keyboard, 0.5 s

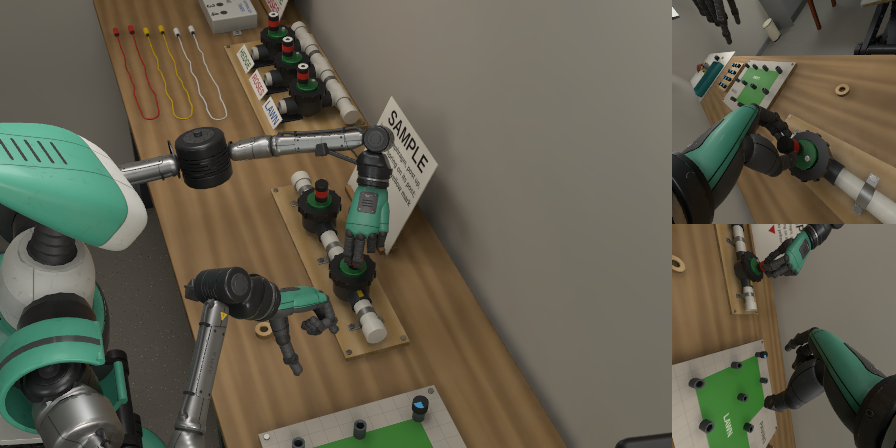R -1 1071 853, 41 87 -28, 56 0 83, 56, tips 15 -2 124, 15 95 125, 6 43 74, -10 40 66, -21 39 59. L 73 1180 1163, 0 100 0, 18 0 98, 24, tips 17 -26 125, 24 -66 125, 6 -65 125, -10 -43 56, -22 -41 51. Base. Camera 1317, 2 69 72, 100 -3 0

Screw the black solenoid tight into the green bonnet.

L> f1 q34 z15 thumb -2 9 -1 index 0 -6 0 middle 0 -7 0 ring 0 0 5 little 1 2 5
